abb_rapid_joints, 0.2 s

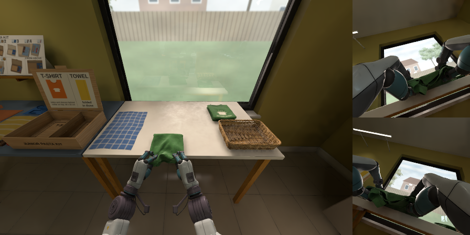R joints 14 0 -14 114 -26 12 31, 641 0 31, 89 37 -28, 30 -1 95, 1, tips 22 44 154, 31 67 155, 5 64 156. L joints 13 5 -1 115 -49 19 65, 643 124 26, 87 -39 -29, -32 0 -95, 1, tips 21 -42 154, 31 -61 154, 5 -64 154. Torso joints 413. Base. Head 0 35. Camera 232 0 582, 82 0 -57, 0 -100 0
T_ROB_R: MoveAbsJ [14.2,-0.1,-14.2,113.9,-26.2,12.2,31.1], vmax, fine, tool0;
T_ROB_R: g_MoveTo 1.0;
T_ROB_R: Set_thumb [22.1,43.8,154.5];
T_ROB_R: Set_index [31.0,66.6,155.3];
T_ROB_R: Set_middle [5.3,63.8,156.0];
T_ROB_L: MoveAbsJ [13.0,4.8,-1.3,115.3,-49.3,18.5,65.2], vmax, fine, tool0;
T_ROB_L: g_MoveTo 0.6;
T_ROB_L: Set_thumb [20.9,-41.6,154.1];
T_ROB_L: Set_index [31.3,-60.9,154.3];
T_ROB_L: Set_middle [5.3,-64.3,154.4];
Set_torso [413.2];
Set_base [0.0,0.0,0.0];
Set_head [0.0,34.9];

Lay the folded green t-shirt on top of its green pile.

T_ROB_R: MoveAbsJ [14.0,0.0,-14.3,114.4,-26.2,12.0,31.1], vmax, fine, tool0;
T_ROB_R: g_MoveTo 0.0;
T_ROB_R: Set_thumb [24.8,75.6,142.6];
T_ROB_R: Set_index [29.1,47.6,147.3];
T_ROB_R: Set_middle [6.8,51.9,150.0];
T_ROB_L: MoveAbsJ [12.8,4.9,-1.4,115.8,-49.3,18.3,65.2], vmax, fine, tool0;
T_ROB_L: g_MoveTo 0.0;
T_ROB_L: Set_thumb [24.7,-72.6,143.2];
T_ROB_L: Set_index [28.1,-43.7,146.8];
T_ROB_L: Set_middle [6.3,-55.9,150.0];
Set_base [0.1,0.0,0.0];
